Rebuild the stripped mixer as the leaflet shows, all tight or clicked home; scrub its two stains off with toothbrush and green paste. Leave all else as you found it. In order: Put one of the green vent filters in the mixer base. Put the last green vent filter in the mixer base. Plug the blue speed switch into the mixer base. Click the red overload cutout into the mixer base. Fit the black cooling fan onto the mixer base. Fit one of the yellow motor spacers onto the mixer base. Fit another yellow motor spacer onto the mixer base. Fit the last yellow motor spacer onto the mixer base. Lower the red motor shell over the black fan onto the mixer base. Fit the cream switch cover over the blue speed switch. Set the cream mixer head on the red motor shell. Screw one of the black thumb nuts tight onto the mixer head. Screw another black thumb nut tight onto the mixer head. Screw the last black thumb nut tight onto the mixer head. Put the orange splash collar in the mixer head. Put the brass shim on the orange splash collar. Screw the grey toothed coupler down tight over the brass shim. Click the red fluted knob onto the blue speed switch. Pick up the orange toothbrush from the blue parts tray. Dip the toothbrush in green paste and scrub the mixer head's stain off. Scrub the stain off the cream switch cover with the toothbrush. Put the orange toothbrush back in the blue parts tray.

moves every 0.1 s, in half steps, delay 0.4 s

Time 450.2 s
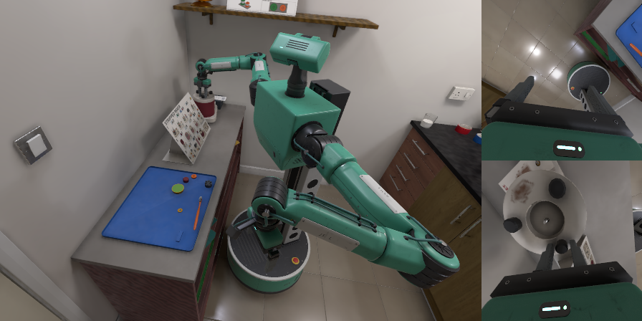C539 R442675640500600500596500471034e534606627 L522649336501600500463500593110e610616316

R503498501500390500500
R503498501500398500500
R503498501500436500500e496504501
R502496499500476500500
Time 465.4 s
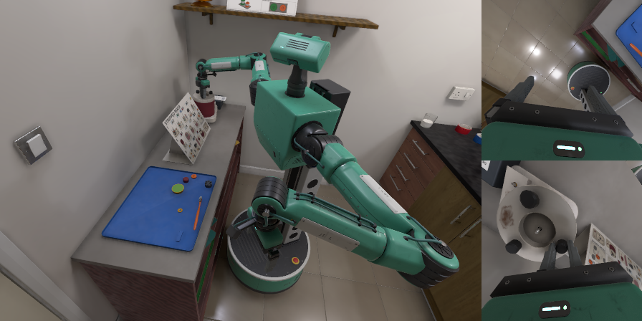C539 R442675640499600500557501418024e534605627 L522649336501600500463500593110e610616316

R502498499498612501500e500500500
R502498499498612501500
R502498499498610501500
R502498499498610501500e497494499
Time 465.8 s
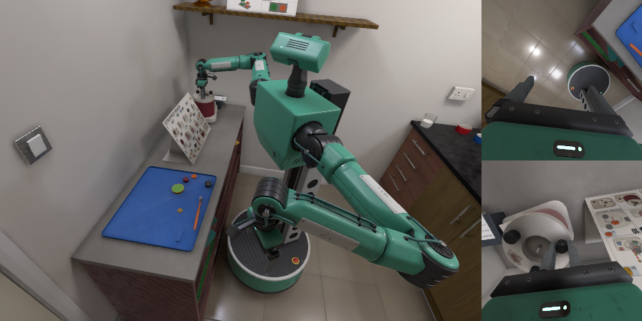C539 R442675640499600501478500402024e534604627 L522649336501600500463500593110e610616316

R502498499498610501500
R502498499498612501500e500498500
R502498499501612502500
R502498499501610502500e500500500
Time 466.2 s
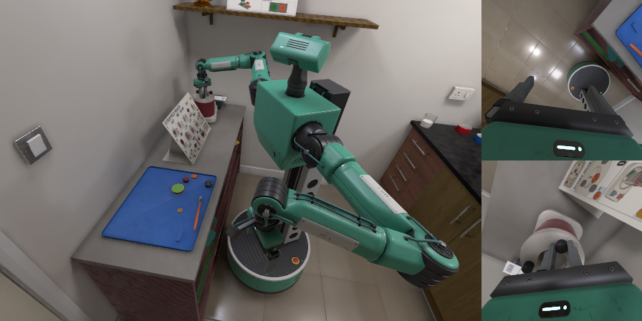C539 R442675640500600500413500451024e533603627 L522649336501600500463500593110e610617316

R502498499499610503500
R502498499499610503500
R502498499500610500500e502494499
R502498499500602500500
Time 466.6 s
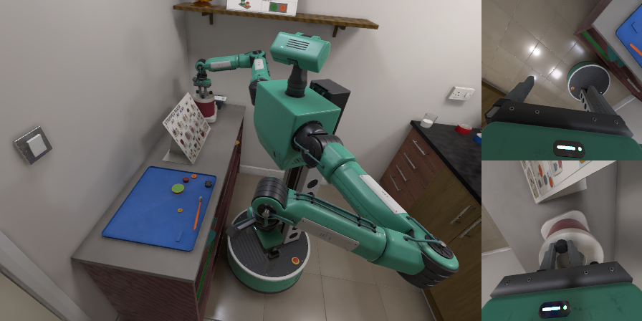C539 R442675640500600500405500532024e533602627 L522649336501600500463500593110e610617316

R502498499500564500500
R502498499500524500500
hold
hold
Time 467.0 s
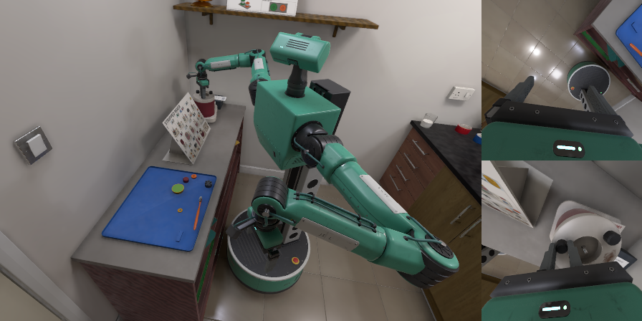C539 R442675640500600500459500591024e532601627 L522649336501600500463500593110e610617316

R502498499500452500510e503506501
R502498499500406500500
R503498501500390500500e503506501
R503498501500390500500
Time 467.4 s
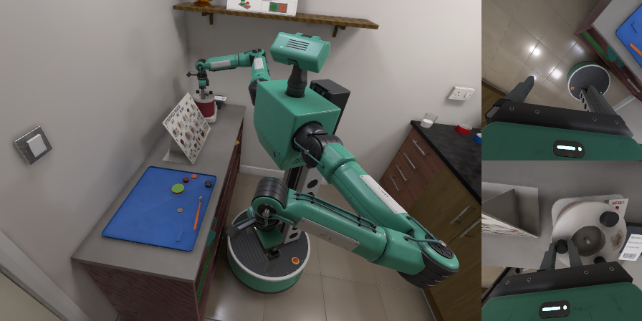C539 R442675640500600500488500599024e532600627 L522649336501600500463500593110e610617316

R503498501500390500500e506510501
R503498501500390500500
R503498501498388501500
R503498501500388500500e503506501
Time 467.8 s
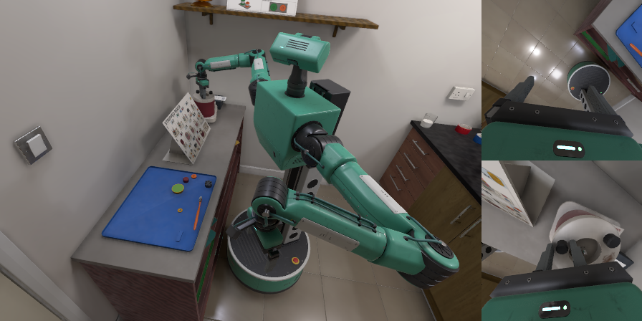C539 R442675640500600500437500578034e532601627 L522649336501600500463500593110e610616316

R502498499500390500500
R502498499500390500500e503508501
R503498501500390500500
R503498501500390500500e503506501
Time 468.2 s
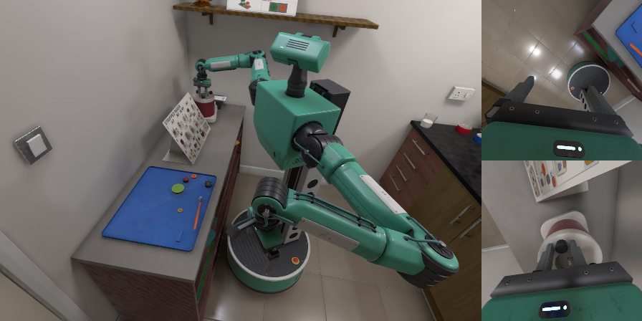C539 R442675640500600500400500506034e533602627 L522649336501600500463500593110e610617316

R503498501498390501500
R502498499498390501500e503506501
R502498499501390502500
R502498499501388502500e503506501
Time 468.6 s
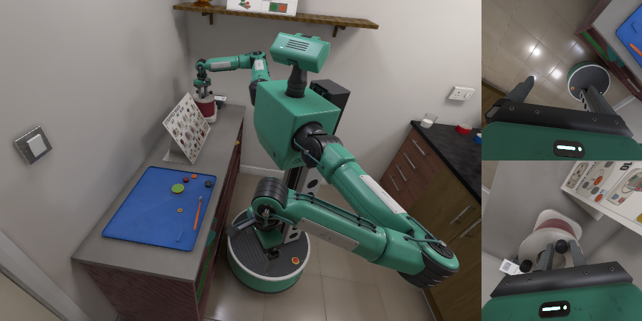C539 R442675640500600500428500430034e533604627 L522649336501600500463500593110e610616316

R503498501500388500500
R503498501500390500500e498508501
R502498499500390500500
R502498499500390500500e500504500
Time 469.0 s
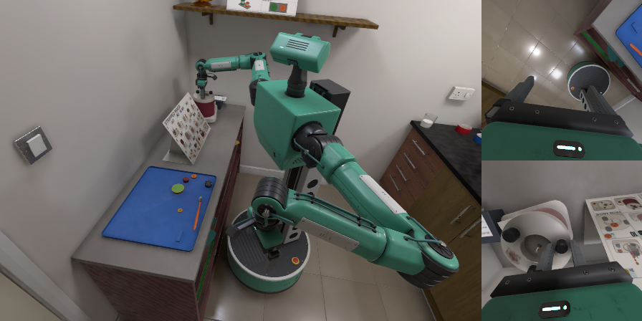C539 R442675640499600500503500400034e534604627 L522649336501600500463500593110e610617316

R503498501500390500500
R503498501500388500500e498510501
R503498501500390500500
R502498499500390500500
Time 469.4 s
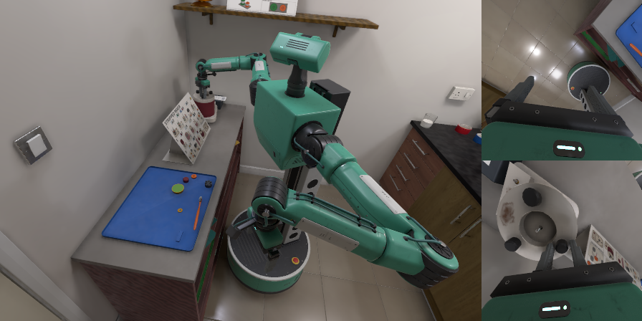C539 R442675640499600500576501435034e534606627 L522649336501600500463500593110e610617316

R502498499500390500500e500502500
R502498499500388500500
R503498501500388500500e503508501
R503498501500396500500
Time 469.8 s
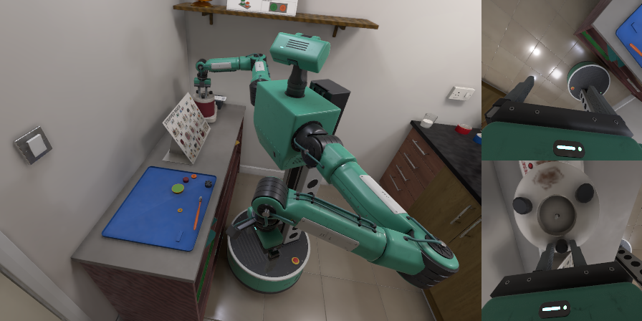C539 R442675640499600499599501512034e534607627 L522649336501600500463500593110e610617316

R503498501500436500500
R502498499500478500500
hold
R503498501500500500500
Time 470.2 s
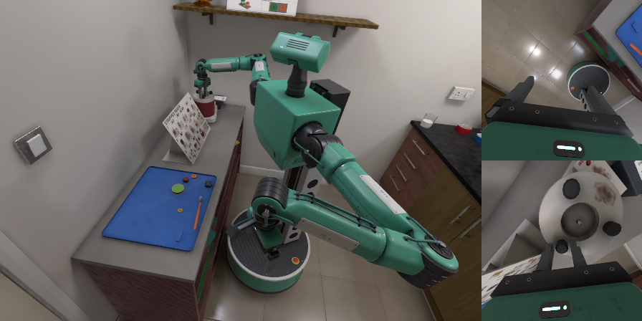C539 R442675640500600499558501582034e534607627 L522649336501600500463500593110e610617316

hold
hold
R502498499500546500466e500504500
R502498499500592500500
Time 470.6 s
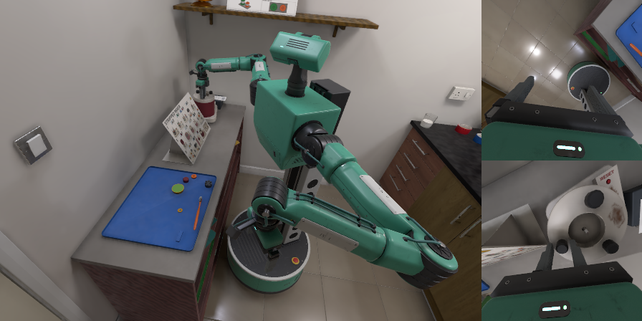C539 R442675640500600499532501595034e534607627 L522649336501600500463500593110e610617316

R502498499500610500500
R502498499500610500500e500498500
R502498499500610500500
R502498499500610500500e500500500
R502498499500612500500
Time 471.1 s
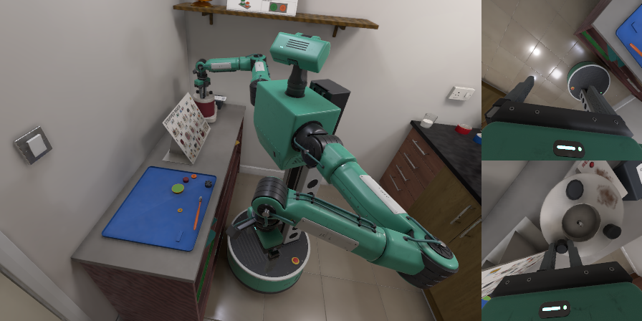C539 R442675640500600499569501572024e534607627 L522649336501600500463500593110e610617316

R502498499500610500500
R503498501500612500500e500496500
R503498501500612500500
R502498499500610500500e500500500
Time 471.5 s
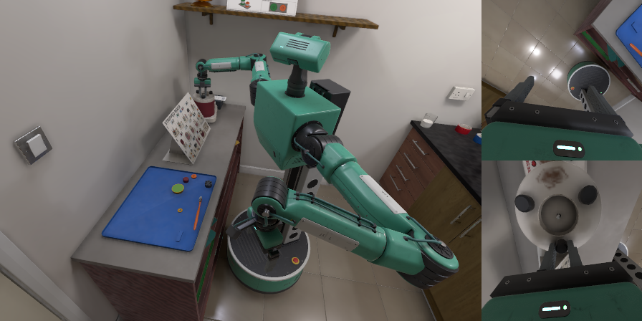C539 R442675640499600499600501498024e534607627 L522649336501600500463500593110e610617316

R502498499500610500500
R502498499500610500500
R502498499500610500500e497496499
R502498499500612500500
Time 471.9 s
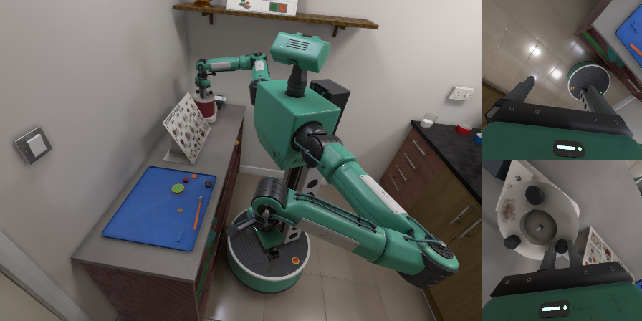C539 R442675640499600500565501424024e534605627 L522649336501600500463500593110e610617316

R502498499498612501500e496500501
R502498499498610501500
R502498499498610501500e497496499
R502498499498612501500
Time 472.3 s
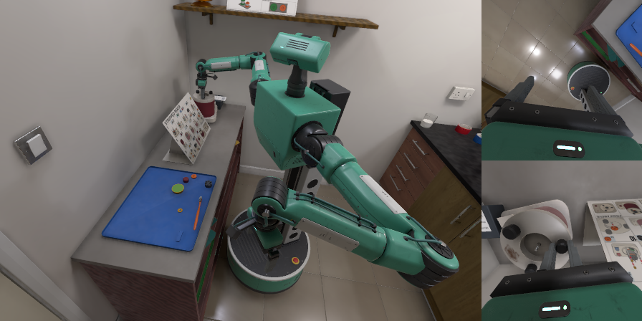C539 R442675640499600500488500401024e534604627 L522649336501600500463500593110e610617316

R502498499498612501500e500500500
R502498499498610501500
R502498499498610501500e500498500
R502498499501610502500
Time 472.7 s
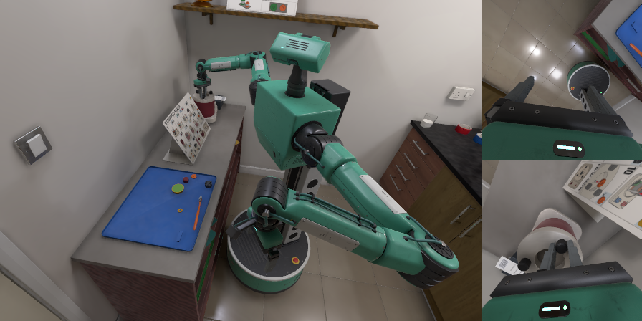C539 R442675640500600501419500442024e533603627 L522649336501600500463500593110e610617316

R502498499501610502500e500498500
R502498499498612501500
R502498499500486500500
R503498501
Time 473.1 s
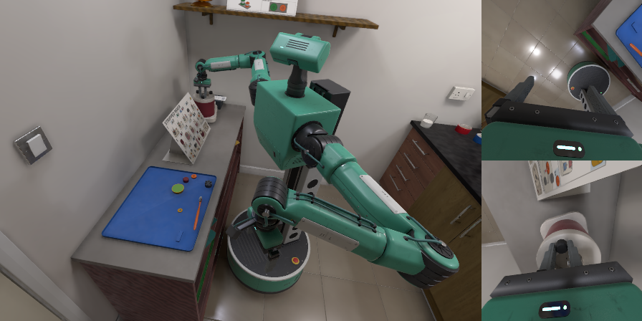C539 R442675640500600500402500521024e533603627 L522649336501600500463500593110e610617316

hold
hold
hold
R503498501500514500500
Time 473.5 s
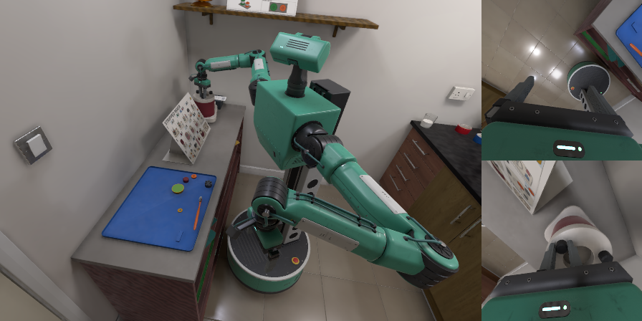C539 R442675640500600500412500547024e533601627 L522649336501600500463500593110e610617316

R503498501500530500500
R503498501500538500500e500502500
R503498501500540500500
R503498501500540500500
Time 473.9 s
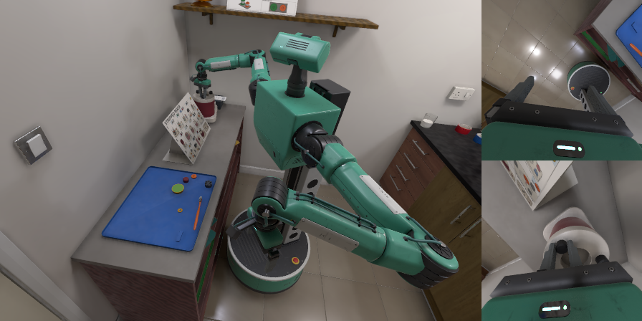C539 R442675640500600500411500545024e533601627 L522649336501600500463500593110e610617316

R503498501500540500500
R502498499500540500500
R502498499500538500500e498506501
R503498501500526500500
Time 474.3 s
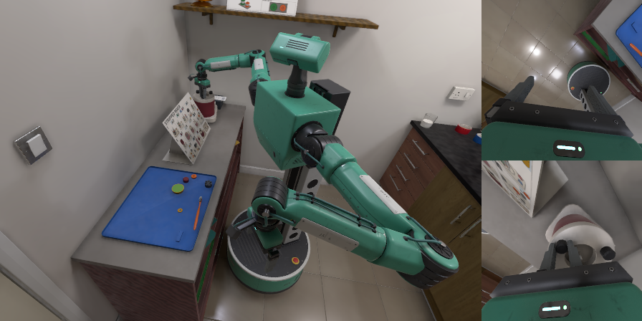C539 R442675640500600500425500567024e533601627 L522649336501600500463500593110e610617316

hold
hold
hold
hold
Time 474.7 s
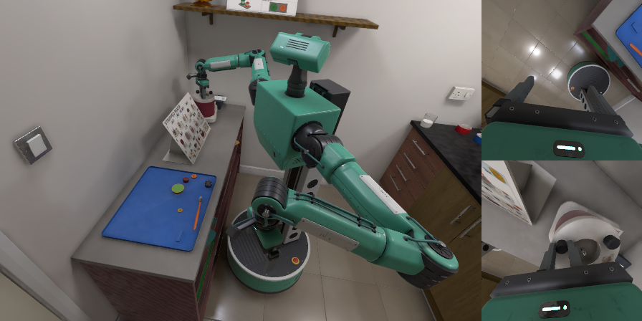C539 R442675640500600500445500583024e532601627 L522649336501600500463500593110e610617316

hold
R506498501
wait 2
R504498499500518500500
R504498499500532500500
R504498499500538500500
R503498501500538500500
R502498499500524500500
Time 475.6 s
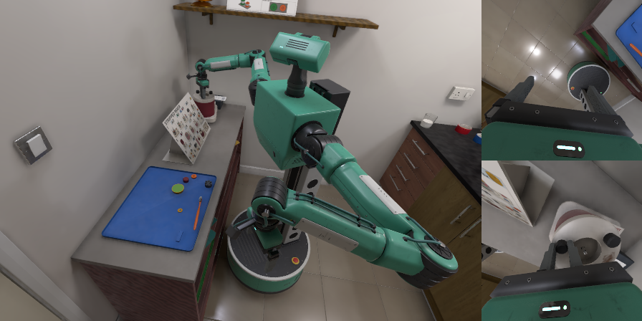C539 R442675640500600500446500584024e533601627 L522649336501600500463500593110e610617316

R502498499500510500500
hold
hold
hold
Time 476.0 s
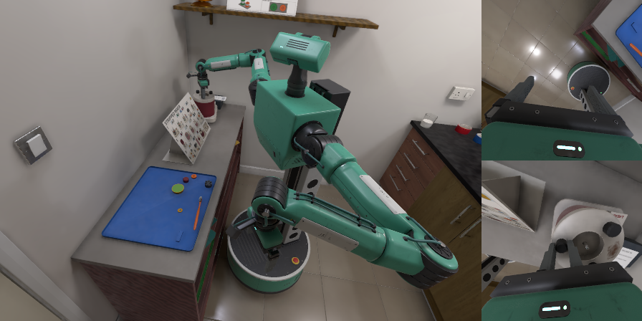C539 R442675640500600500468500595024e533600627 L522649336501600500463500593110e610617316

R502498499500502500517
hold
hold
hold
R503498501
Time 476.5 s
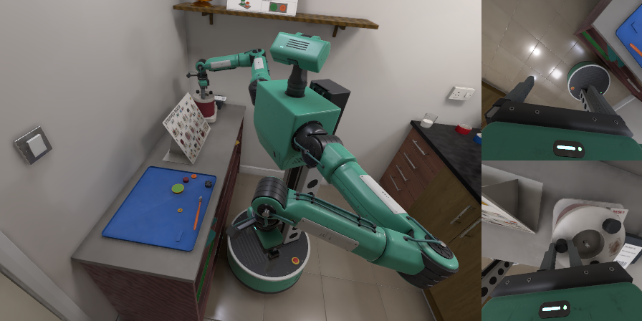C539 R442675640500600500472500596024e532600627 L522649336501600500463500593110e610617316

hold
R503494501
R502472499
R503450493500494500500e507500500
R504444471500478500500
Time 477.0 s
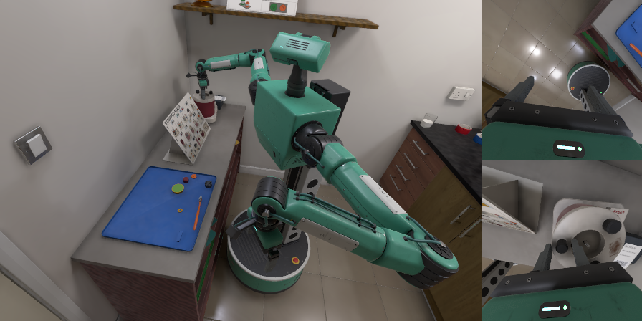C539 R442675640500600500473500596041e532600627 L522649336501600500463500593110e610617316

R506450445500460500500
R504462415500436500500
R506474389500416500500e503504501
R508486378500408500500e498510501
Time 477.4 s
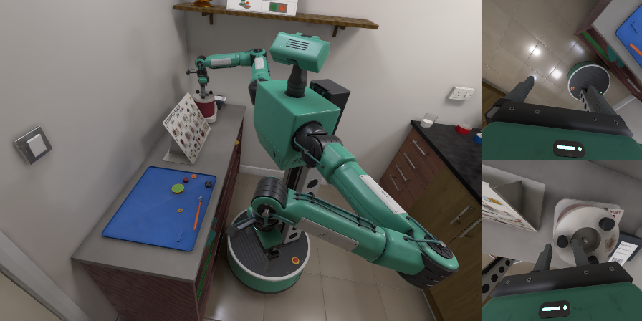C539 R442668639501600500469500595041e533600627 L522649336501600500463500593110e610617316

R507494376497406499500e489512502
R509504375497404499500e477512501
R506508375497404499500e464510501
R506512375499406498500e455512502
